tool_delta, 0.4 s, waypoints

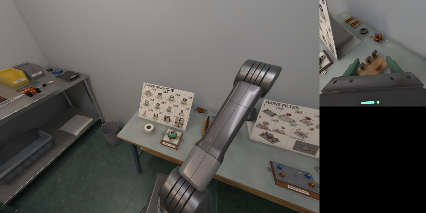R 422 642 661, -31 67 67, 91 0 41, 80. Base. Camera 790, 0 64 77, 100 0 0

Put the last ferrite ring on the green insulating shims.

R500500500 B515439541
